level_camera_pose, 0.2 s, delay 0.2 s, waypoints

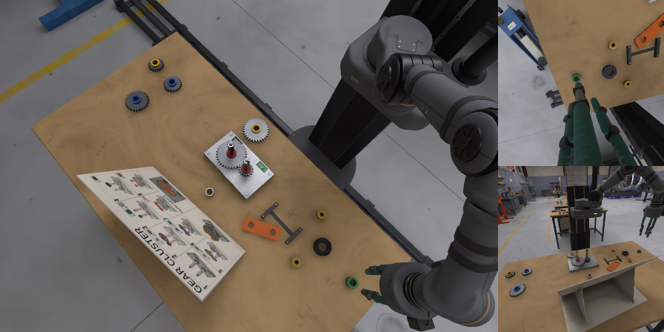R 339 777 -41, 0 100 0, -94 0 33, 42. Base. Camera 953, 3 94 33, 100 -3 0
R585694240500600500406500533042 B500500500

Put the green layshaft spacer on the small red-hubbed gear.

R585696240500600500406500533046 B500502500
